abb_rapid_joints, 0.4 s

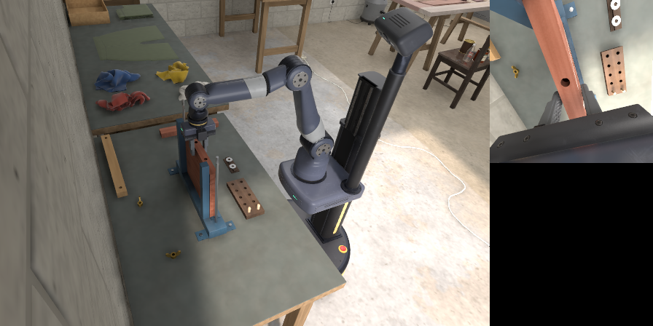R joints 5 32 61 0 87 84, 558 -46 1011, 0 -1 -100, -100 -1 0, 36. Torso joints 400. Base. Camera 841 846 1789, -35 -66 -67, -91 41 7
MoveAbsJ [5.2,31.5,61.3,-0.3,87.1,84.0], vmax, fine, tool0;
g_MoveTo 35.7;
Set_torso [400.2];
Set_base [0.0,0.0,0.0];

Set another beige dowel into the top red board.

MoveAbsJ [4.9,29.6,56.4,-0.2,93.4,81.2], vmax, fine, tool0;
Set_base [0.1,-0.1,0.0];
